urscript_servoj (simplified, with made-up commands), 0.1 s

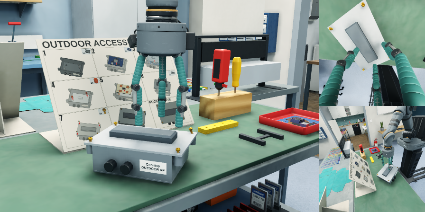R joints -55 30 29 108 -12 50 143, 473 279 122, 1 1 -100, 74 -67 0, 80. Torso joints 800. Camera -75 696 314, 77 -59 -24, -60 -80 1
servoj([-0.9589, 0.5280, 0.4982, 1.8901, -0.2156, 0.8652, 2.4972])
rq_move(95)
set_torso([0.800])

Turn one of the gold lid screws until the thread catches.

servoj([-0.9202, 0.5350, 0.4509, 1.9863, -0.2066, 0.8180, 2.3110])
rq_move(174)
